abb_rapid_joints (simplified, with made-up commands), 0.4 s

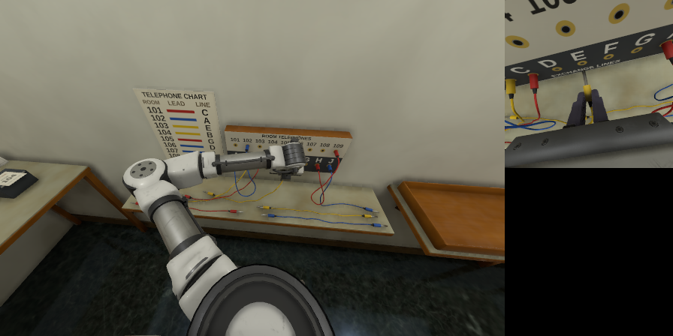R joints -54 91 90 129 -60 -82 -77, 725 -66 181, 52 0 -85, 0 -100 0, 12. Torso joints 650. Base. Camera 250 8 683, 70 7 -71, 10 -99 0
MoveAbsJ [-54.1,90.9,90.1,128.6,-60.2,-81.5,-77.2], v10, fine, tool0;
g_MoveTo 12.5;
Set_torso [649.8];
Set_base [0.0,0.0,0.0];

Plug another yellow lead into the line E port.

MoveAbsJ [-53.7,90.8,90.3,127.9,-59.3,-81.3,-77.2], v20, fine, tool0;
g_MoveTo 0.0;
